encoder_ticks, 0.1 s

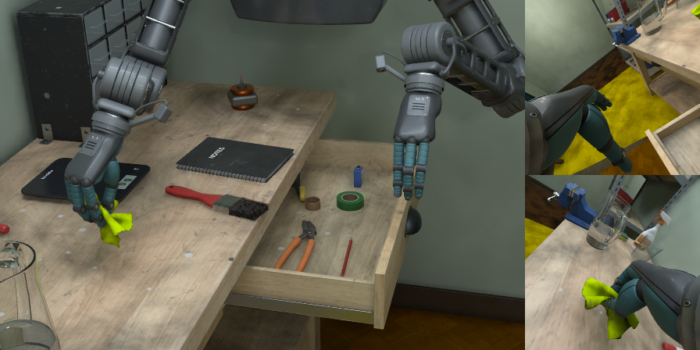R joints 36 12 -25 87 1 -87 41, 656 -188 980, 0 1 -100, 94 -33 -1, 0, tips 17 43 123, 22 56 127, 5 51 125, -13 47 122. L joints 0 36 -4 132 25 -89 26, 455 282 1007, 0 0 -100, -100 0 0, 96, tips 15 12 123, 21 -106 124, 4 -106 125, -13 -107 122. Torso joints 506. Camera 1731 454 1637, -85 -29 -44, -30 95 -4
2453,2182,1767,3036,2057,1059,2509,0,17,43,123,22,56,127,5,51,125,-13,47,122,2053,2453,2008,3556,2338,1036,2338,96,15,12,123,21,-106,124,4,-106,125,-13,-107,122,506

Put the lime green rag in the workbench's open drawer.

2453,2182,1767,3036,2057,1059,2509,0,21,80,99,19,26,111,5,40,118,-13,47,122,2053,2453,2008,3556,2338,1036,2338,96,15,12,123,21,-106,124,4,-106,125,-13,-107,122,506
